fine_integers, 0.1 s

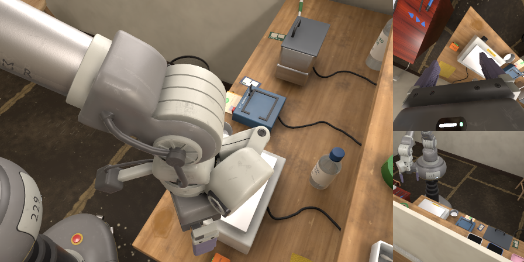R 484 -215 287, 0 -1 -100, -4 100 -1, 94. Camera 450 -373 715, 16 56 -81, 96 -30 -1
48416,-21509,28718,567,-31372,181,9400

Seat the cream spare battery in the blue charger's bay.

51001,-17376,27973,4196,-30642,1613,9400
